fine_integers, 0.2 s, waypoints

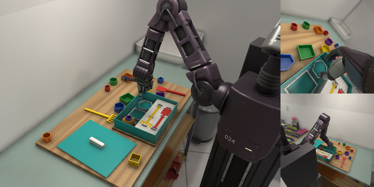R 34 -490 107, 1 0 -100, -86 -50 -1, 37, tips 13 14 104, 20 63 105, 5 64 105, -8 33 55, -18 33 49. Base. Camera 745 107 773, -62 -53 -58, -67 74 5
3426,-48954,10701,-27194,15604,-66,3692,1274,1396,10420,1968,6300,10512,497,6397,10512,-822,3344,5464,-1776,3264,4929,0,0,0

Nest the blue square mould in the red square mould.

-2075,-50845,10273,-26098,17514,-24,3852,1230,1370,10473,2005,6406,10550,547,6523,10525,-823,3344,5600,-1742,3268,4974,2,-4,2
